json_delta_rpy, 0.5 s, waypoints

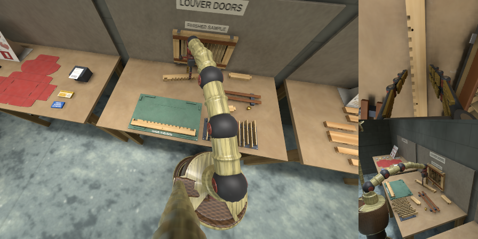R 832 263 44, 0 0 -100, 97 24 0, 64. Base. Head 11 66. Camera 41 207 846, 39 7 -92, 19 -98 0

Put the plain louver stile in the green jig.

{"arm": {"position": {"x": 0.4, "y": -0.2, "z": -20.4}, "rotation": {"roll": 0.0, "pitch": 0.1, "yaw": -0.5}, "grip": 0.18}, "base": {"forward": 0.1, "left": -0.3, "turn_left": 0.0}}
